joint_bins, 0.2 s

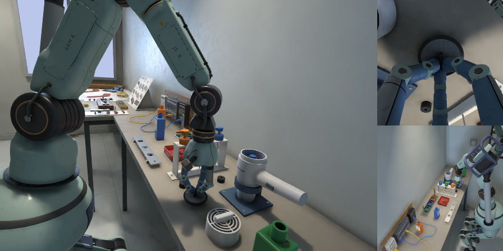R joints 31 12 124 10 35 -137, 310 -199 35, 0 0 -100, -14 99 0, 1, tips 0 -8 146, 9 6 146, -6 3 146. Torso joints 167. Base. Camera 61 -588 351, 44 85 -28, 89 -44 8

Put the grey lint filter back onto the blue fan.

129 121 126 126 137 129 0 128 128 128 128 128 128 128 128 128 128 128 128 128
